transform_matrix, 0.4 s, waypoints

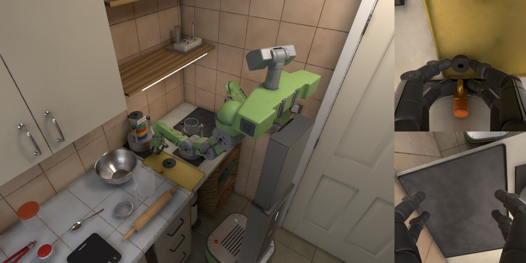R 444 -295 190, 0 0 -100, 8 100 0, 105, tips 19 -61 146, 18 61 146, -18 61 147, -18 -61 147. L 688 196 27, 24 3 -97, -10 99 0, 25, tips 18 21 146, 18 -20 146, -18 -20 147, -18 20 147. Base. Camera -390 875 1221, 54 -55 -63, -71 -71 0
right matrix: -0.997 0.078 -0.003 0.444 0.078 0.997 -0.005 -0.295 0.003 -0.005 -1.000 0.190; gripper: 0.105; thumb: 0.019 -0.061 0.146; index: 0.018 0.061 0.146; middle: -0.018 0.061 0.147; ring: -0.018 -0.061 0.147
left matrix: -0.964 -0.101 0.245 0.688 -0.098 0.995 0.025 0.196 -0.246 0.000 -0.969 0.027; gripper: 0.025; thumb: 0.018 0.021 0.146; index: 0.018 -0.020 0.146; middle: -0.018 -0.020 0.147; ring: -0.018 0.020 0.147
base: 0.000 0.000 0.000

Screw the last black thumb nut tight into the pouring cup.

right matrix: -0.997 0.077 -0.004 0.445 0.078 0.997 -0.005 -0.295 0.003 -0.005 -1.000 0.190; gripper: 0.106; thumb: 0.018 -0.061 0.146; index: 0.018 0.061 0.147; ring: -0.018 -0.062 0.147
left matrix: -0.964 -0.101 0.245 0.688 -0.098 0.995 0.025 0.196 -0.246 0.001 -0.969 0.036; gripper: 0.005; thumb: 0.018 0.001 0.138; index: 0.018 0.007 0.134; middle: -0.018 0.006 0.136; ring: -0.018 -0.005 0.136
